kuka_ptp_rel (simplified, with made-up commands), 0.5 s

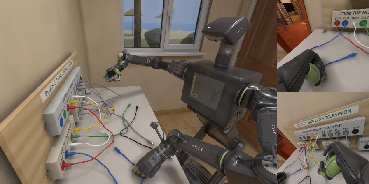R joints 124 105 -112 111 111 -46 39, 433 -391 239, 27 77 -58, 94 -34 -1, 10, tips 17 29 106, 18 65 108, 6 44 74, -10 40 66, -21 39 59. L joints 83 31 -113 114 22 -64 139, 483 24 -2, 17 -47 -87, -94 -33 0, 0, tips 18 -41 106, 19 -51 107, 7 -43 65, -10 -41 58, -21 -40 53. Torso joints 376. Base. Camera 693 367 574, -45 -77 -45, -87 49 3

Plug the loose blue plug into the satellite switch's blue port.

R: PTP_REL {A1 0.02, A2 0.02, A3 -0.01, A4 -0.07, A5 0.08, A6 -0.04, A7 -0.10}
R: GRIP(10.2)
L: PTP_REL {A1 0.28, A2 11.17, A3 -2.79, A4 10.05, A5 -5.16, A6 0.17, A7 -0.07}
L: SET_middle({middle_x 0.0, middle_y -1.7, middle_z -1.4})
L: SET_ring({ring_x -0.1, ring_y -0.8, ring_z -1.4})
L: SET_little({little_x -0.1, little_y -0.3, little_z -1.0})
